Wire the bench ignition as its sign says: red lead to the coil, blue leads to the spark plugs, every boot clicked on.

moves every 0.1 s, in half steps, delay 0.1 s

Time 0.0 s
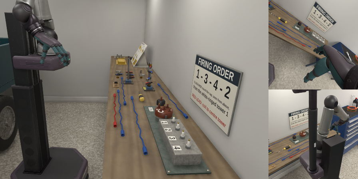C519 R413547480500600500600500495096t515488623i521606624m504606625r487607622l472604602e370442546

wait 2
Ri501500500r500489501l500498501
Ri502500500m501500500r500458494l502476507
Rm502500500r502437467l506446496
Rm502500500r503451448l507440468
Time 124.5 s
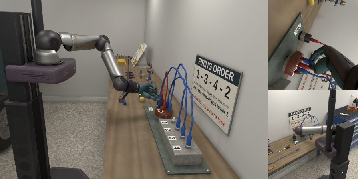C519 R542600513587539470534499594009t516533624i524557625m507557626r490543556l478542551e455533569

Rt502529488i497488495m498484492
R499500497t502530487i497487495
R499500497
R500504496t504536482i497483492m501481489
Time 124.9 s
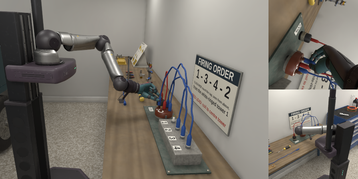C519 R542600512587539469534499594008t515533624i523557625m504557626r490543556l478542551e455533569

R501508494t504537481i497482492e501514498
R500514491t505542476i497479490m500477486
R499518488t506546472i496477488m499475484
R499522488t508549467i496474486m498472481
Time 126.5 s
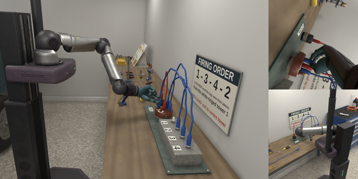C519 R541603512588537471533497595009t515535623i523558625m504559627r490543556l478542551e456537567

Rt500496500i499503500m501504500
R498494499t499493500i500508500m500509499r500499502l500499501
Rt499492501i500509500m501508499r500498506l500500503
Rt500496501i501506500m501504499r500498506l500499503
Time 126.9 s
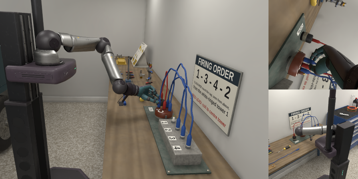C519 R542602512588537470533497594024t515528623i523566625m505567626r490541558l478541552e455536568

Ri500501500r500500502l501498506
Ri500498500m500499499r500499503
Rm500499500r500499503l500500503
Rl500500502
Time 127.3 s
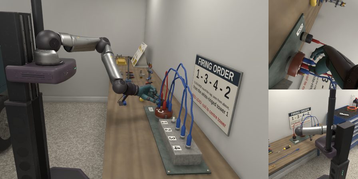C519 R541602512588537471533497594025t515527624i523567625m506567625r490540563l478540558e455536568

R486488502502502501500t500498500i500502500m500502500r500500502
R464470510505506503500
R441454523511512505500i500502500r500501502
R427452534517522510500e435416549
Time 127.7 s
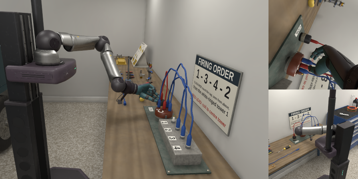C519 R537599514587539469536495593029t515525624i523569625m506569625r490540565l478539559e452531571

R423464546524530516500
R432486556527534517500
R437504563527534517500
R444514567527536517500
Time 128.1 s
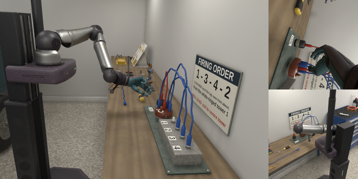C519 R525595523576552461553486584029t515525624i523569625m506569625r490541566l478539559e439515578

R443516568526536519500
R445516569528536520500
R444518567526536519500
R446518567527536517500
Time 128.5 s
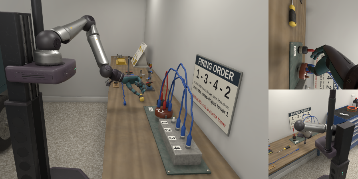C519 R515599535560566456571480568029t515525624i523569625m506569625r490541566l478539559e428502580

R446518567527534517500
R446516567529534518500e430466507
R445516565529534518500e428474508
R445516565526536519500e425486509
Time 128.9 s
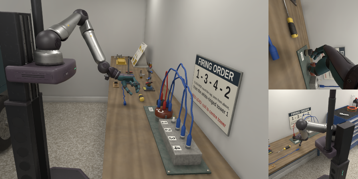C519 R505603546544579457585479548029t515525624i523569625m506569625r490541566l478539559e416495581

R445516565526536519500e420498511
R447516566526536519500
R453526557527534517500
R463540545527534517500
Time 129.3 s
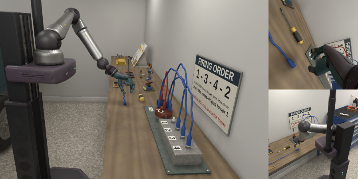C519 R495607559524590464596484523029t515525624i523569625m506569625r490541566l478539559e402497583

R478548527524530516500
R490544511517522510500
R497530501510514507500
R499514497505506503500
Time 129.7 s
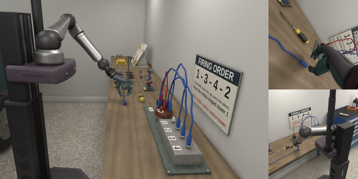C519 R492614562514595471599488510029t515525624i523569625m506569625r490541566l478539559e398505586

hold
R499500497
hold
hold
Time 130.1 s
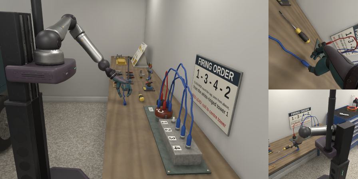C519 R492615562513595472599489509029t515525624i523569625m506569625r490541566l478539559e399504586

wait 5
R500498496
hold
hold
R499500497
